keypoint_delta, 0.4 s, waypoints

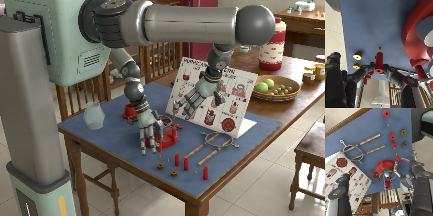R 131 597 1209, -19 93 33, -87 0 -49, 126, tips 0 -76 145, 23 75 146, 0 74 146, -23 101 130. L -36 775 1259, 39 90 -19, 44 0 90, 11, tips 0 16 144, 23 -88 140, 0 -13 146, -23 -81 144. Base. Camera 863, -1 44 90, 100 3 0

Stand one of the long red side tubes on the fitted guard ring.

R500500500t500501500i500499500m500499500r500502499 L482411531498499507513499525t500488495i500505503m500518492r500504501 B500500500
